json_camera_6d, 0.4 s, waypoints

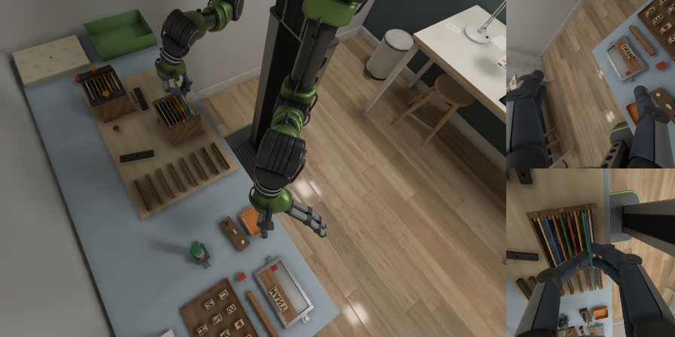R -258 -277 888, -1 33 94, 86 -47 17, 0, tips 0 -8 145, 12 6 147, -12 7 146. L 91 151 601, 45 74 50, -86 21 47, 126, tips 0 75 145, 12 -74 147, -12 -74 147. Base. Camera 917, 9 -41 -91
{"right": {"position": [-0.258, -0.277, 0.888], "rotation": [-0.505, -0.815, 0.283, 0.863, -0.474, 0.175], "gripper": 0.000, "thumb": [0.000, -0.008, 0.145], "index": [0.012, 0.006, 0.147], "middle": [-0.012, 0.007, 0.146]}, "left": {"position": [0.091, 0.151, 0.601], "rotation": [-0.239, 0.643, -0.728, -0.858, 0.212, 0.468], "gripper": 0.126, "thumb": [0.000, 0.075, 0.145], "index": [0.012, -0.074, 0.147], "middle": [-0.012, -0.074, 0.147]}, "base": [0.000, 0.000, 0.000]}

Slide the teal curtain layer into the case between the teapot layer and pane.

{"right": {"position": [-0.265, -0.261, 0.932], "rotation": [-0.508, -0.803, 0.313, 0.861, -0.476, 0.179], "gripper": 0.000, "thumb": [0.000, 0.001, 0.141], "index": [0.012, -0.003, 0.143], "middle": [-0.012, -0.002, 0.142]}, "left": {"position": [0.091, 0.150, 0.601], "rotation": [-0.239, 0.643, -0.728, -0.858, 0.211, 0.468], "gripper": 0.126, "thumb": [0.000, 0.075, 0.145], "index": [0.012, -0.074, 0.147], "middle": [-0.012, -0.074, 0.147]}, "base": [0.000, 0.000, 0.000]}
